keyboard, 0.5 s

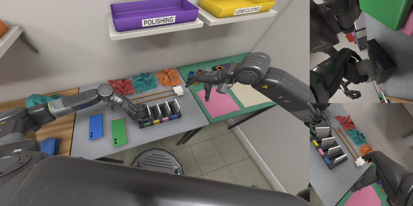R 202 401 314, 0 100 0, -66 0 75, 96, tips 15 -12 123, 21 106 124, 4 106 125, -13 107 122, -28 104 102. L -41 483 247, 87 42 25, -28 0 96, 35, tips 15 -13 124, 15 -80 125, 6 -45 62, -10 -43 55, -22 -42 51. Base. Head 8 54. Camera 555, -1 85 53, 100 1 0

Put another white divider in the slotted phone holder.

L> f7 x15
